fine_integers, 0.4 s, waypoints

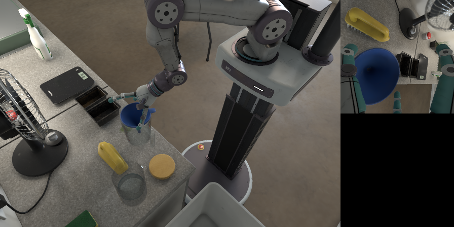R 415 -226 191, 63 -40 -67, -18 -91 38, 119, tips 0 -78 118, 67 38 118, -70 40 116. Camera 674 256 858, -43 -44 -79, -73 68 2
41492,-22623,19095,25330,-528,9685,11930,0,-7795,11804,6657,3844,11821,-6954,4015,11597

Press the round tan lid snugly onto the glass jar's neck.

42525,-16956,22825,25532,1262,10276,11930,0,-7752,11829,6676,3907,11796,-6694,3869,11831
